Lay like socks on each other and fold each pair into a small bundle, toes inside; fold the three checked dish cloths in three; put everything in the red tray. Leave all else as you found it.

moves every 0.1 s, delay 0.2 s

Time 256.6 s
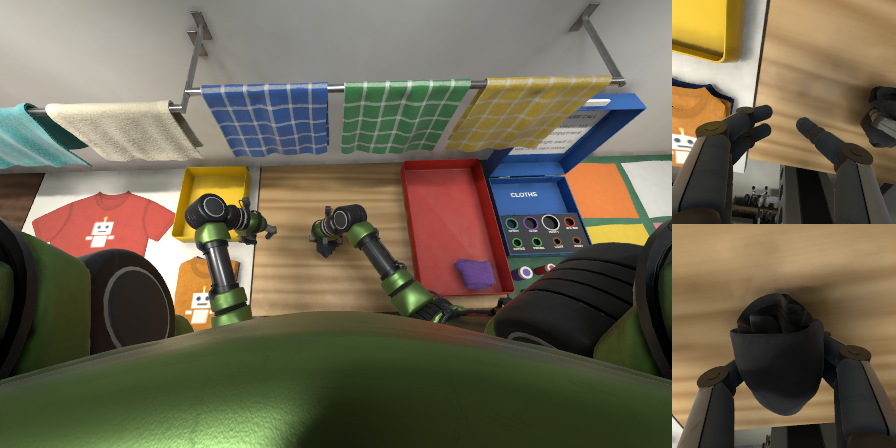C569 R493726321500600500600500500024t500479646i512520647m488520646e556654249 L441701318499600500599501517026t500522646i512479647m488479647e451652233 E500569

R501471499e500475499 L501470499e500475500
R501470499e500474500 L501469498e500474500
R500472499m500499500e500474500 L500472499e500474501
R500477499e499474501 L500478499e500474500
Re499481501 L500487499e500481500
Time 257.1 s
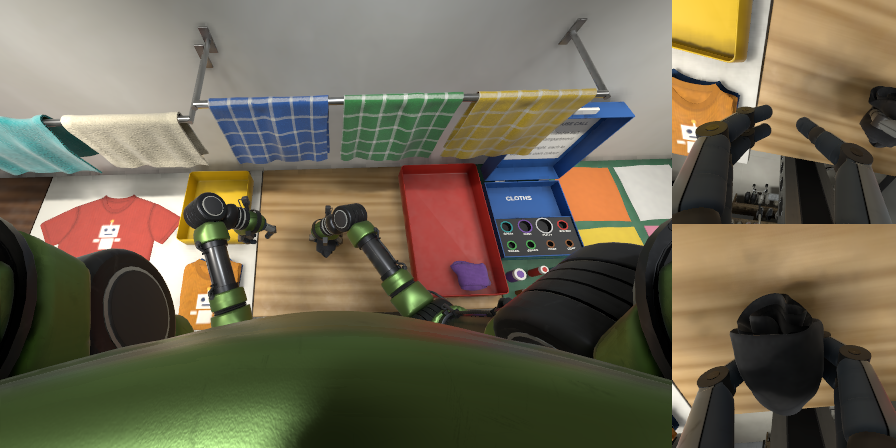C569 R493725321500600500600500500023t500479646i512520647m488520646e556655249 L441700318499600500599501517026t500522646i512479647m488479647e451654233 E500569

hold
hold
hold
hold
hold
R513497498
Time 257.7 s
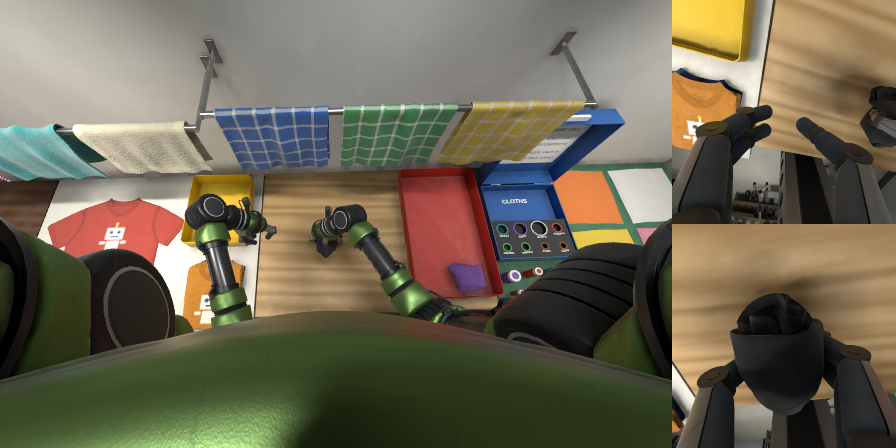C569 R493726321500600500600500500024t500479646i512520647m488520647e556654249 L441701318499600500599501517026t500522646i512479647m488479647e451652233 E500569

R525495498
R535494497500501500500
R538494498
R538495498500501500500
R537495498500501500500
R537495497
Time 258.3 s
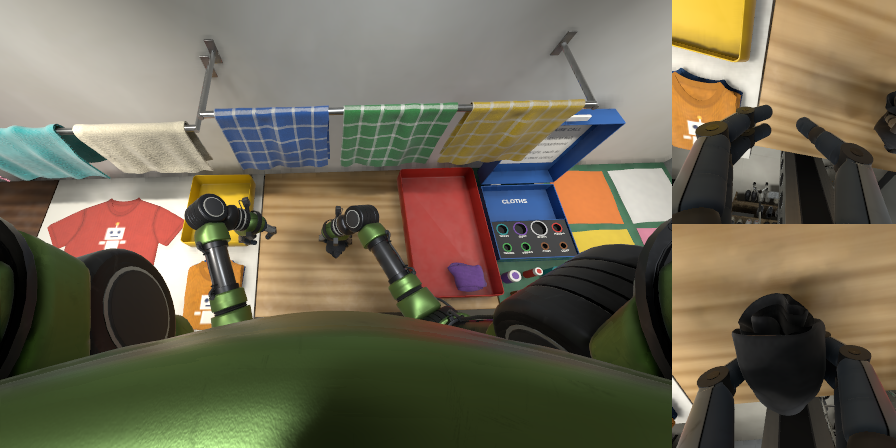C569 R503725321500600500600500499024t500479646i512520647m488520647e558654244 L441701318499600500599501517026t500522646i512479647m488479647e451652233 E500569

R537494498500501499500
R537494498
R537494498500501499500
R537495497500501500500
R537495497
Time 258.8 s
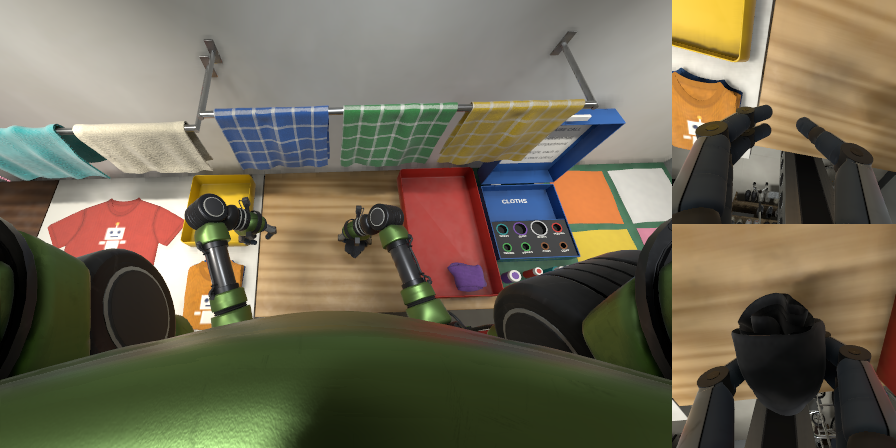C569 R519723321500600500600500498024t500479646i512520647m488520647e559653238 L441701318499600500599501517026t500522646i512479647m488479647e451652233 E500569

R538496496500502500500
R539498494500503499500
R540500492500504499500
R540500492500504499500
R541500491500504499500
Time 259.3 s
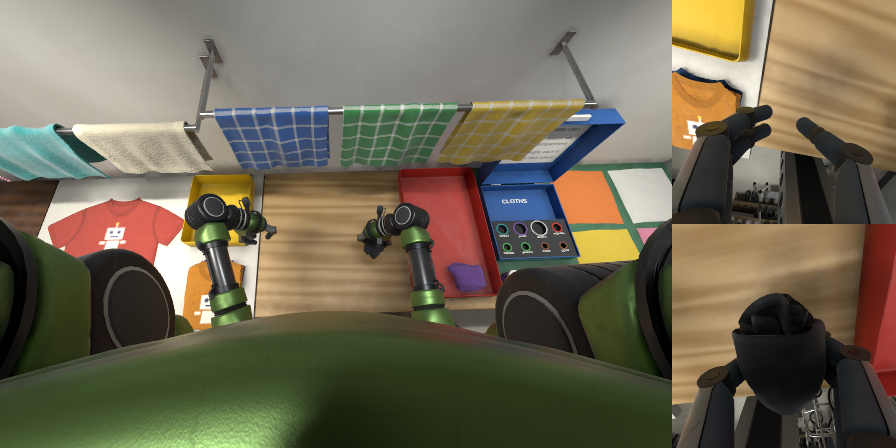C569 R535721319499600500600501495024t500479646i512520647m488520647e557653233 L441701318499600500599501517026t500522646i512479647m488479647e451652233 E500569

R541500492500504499500
R541500492500504499500
R541500492500504499500
R541500492499504500500
R540500492499504500500
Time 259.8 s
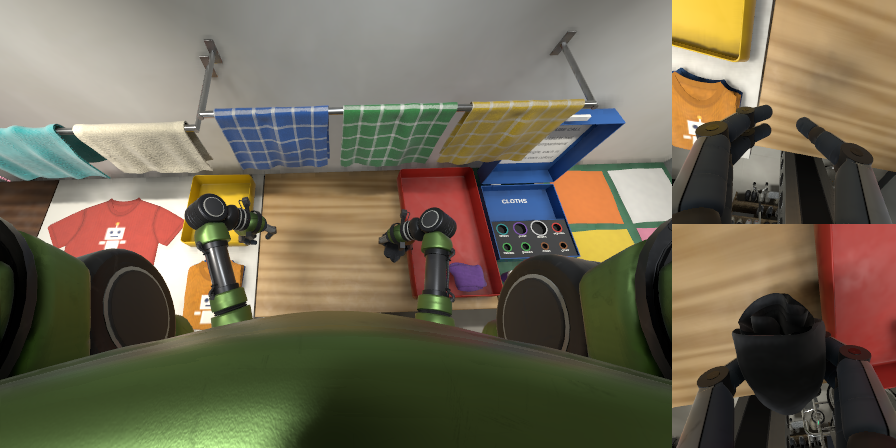C569 R553721316500600500599501489024t500479646i512520647m488520647e552652231 L441701318499600500599501517026t500522646i512479647m488479647e451652233 E500569

R540500492500504500500
R540501491500503499500
R538504486
R536508481
R533511477500499499500
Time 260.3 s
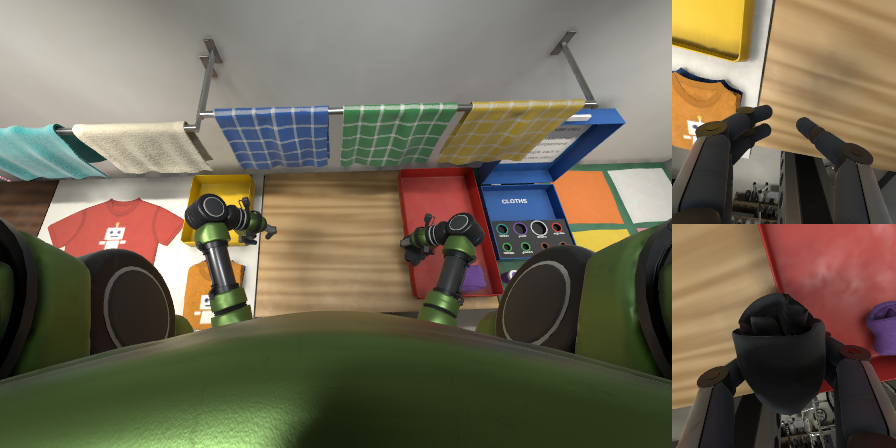C569 R570722313499600500599501483024t500479646i512520647m488520647e549653234 L441701318499600500599501517026t500522646i512479647m488479647e451652233 E500569

R532513476500498499500
R532513475
R531513476499497500500
R522516478499496500500
R511521481499493500500
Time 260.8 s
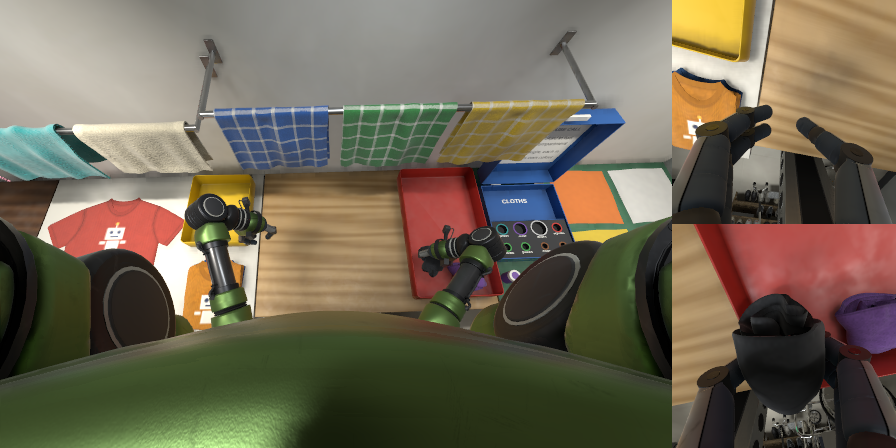C569 R585726304500600501599500485024t500479646i512520647m488520647e547653238 L441701318499600500599501517026t500522646i512479647m488479647e451652233 E500569

R503524483500492499500
R501524484500492499500
R500523488500492499500
R500522493500493500500
R500521496500494500500
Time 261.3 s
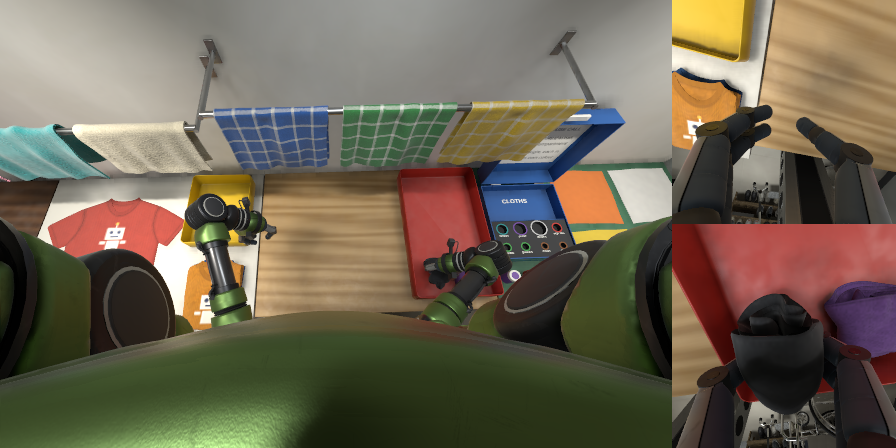C569 R591735296500600500600500494024t500479646i512520647m488520647e547653240 L441701318499600500599501517026t500522646i512479647m488479647e451652233 E500569

R500520498500495500500
R500514498
R500506499500498500500
hold
R499499499
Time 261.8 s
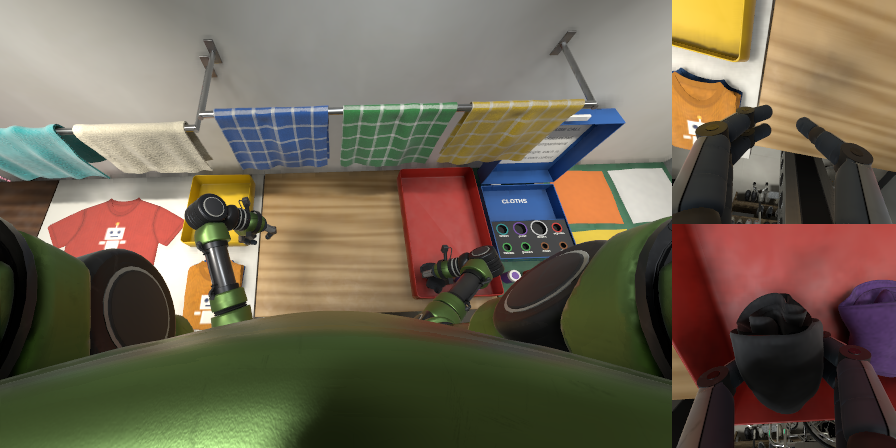C569 R591744294500600500600500503024t500479646i512520647m488520647e549654243 L441701318499600500599501517026t500522646i512479647m488479647e451652233 E500569

hold
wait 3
R499500500
hold
hold
hold
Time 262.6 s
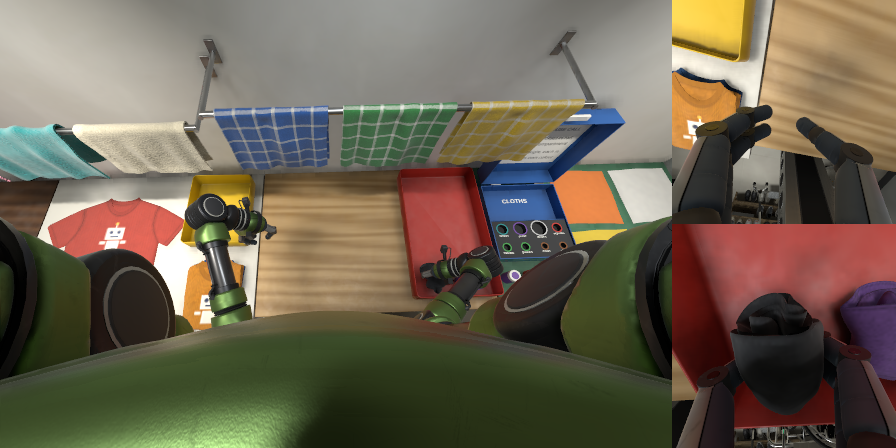C569 R591745294500600500600500503024t500479646i512520647m488520647e549654243 L441701318499600500599501517026t500522646i512479647m488479647e451652233 E500569

R500501499
R500503499t500500499i500500499m500500499
R500505499t500495500i500505500m500504500
R500505499t500496500i500503500m500503500
R500505499t500489500i500511500m500511500
R499505499t500495500i500504500m500504500
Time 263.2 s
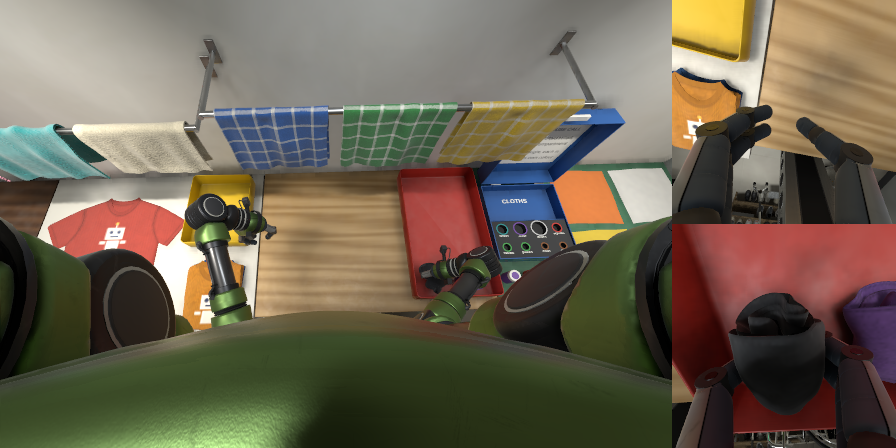C569 R591746294500600500600500503029t500477646i512522646m488522646e550654243 L441701318499600500599501517026t500522646i512479647m488479647e451652233 E500569

Rt500490500i500509500m500509500
R500502499t500494500m500506500
Rt500496500
R500500499
hold
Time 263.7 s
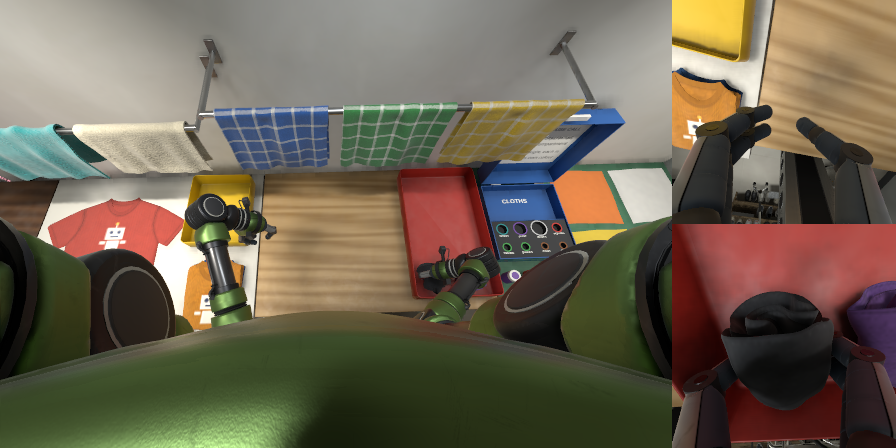C569 R591748294500600500600500503050t500465646i512532647m488532647e550654243 L441701318499600500599501517026t500522646i512479647m488479647e451652233 E500569

Rt500497500i500503500m500503500
Ri500503500
Ri500503500
hold
Rt500497500i500504500m500504500
R500500499
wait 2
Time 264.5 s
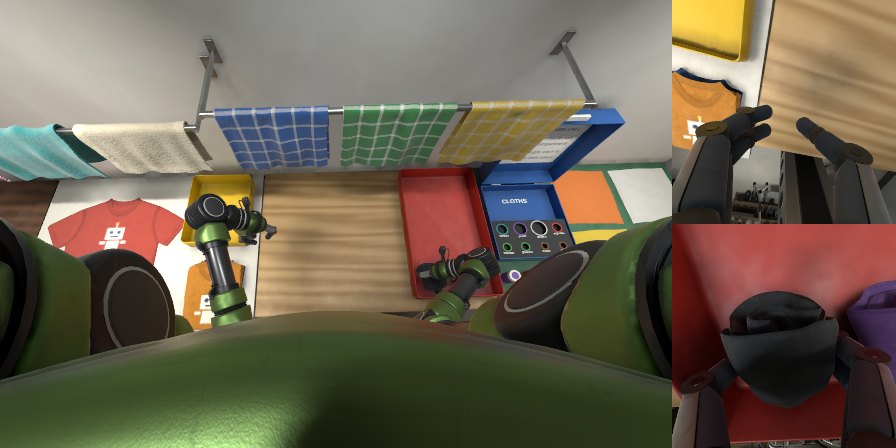C569 R591748294500600500600500503058t500462646i512537647m488537647e550654244 L441701318499600500599501517026t500522646i512479647m488479647e451652233 E500569

Rt500496500i500503500m500503500
Rm500503500
Rt500497500
hold
Rt500497500i500504500m500504500
hold
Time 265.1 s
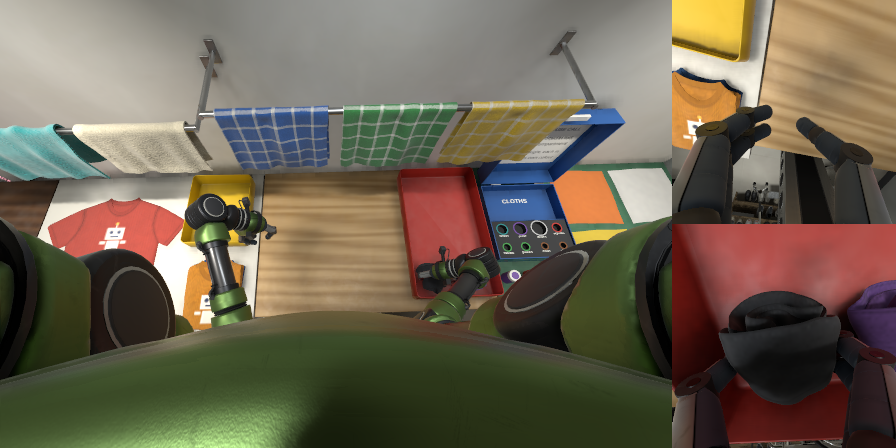C569 R591748294500600500600500503068t500457646i512542647m488542647e550654244 L441701318499600500599501517026t500522646i512479647m488479647e451652233 E500569

hold
Rm500501500
Rt500497500i500503500m500503500
R500500499t500497500
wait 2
R500500500t500496500i500504500m500504500
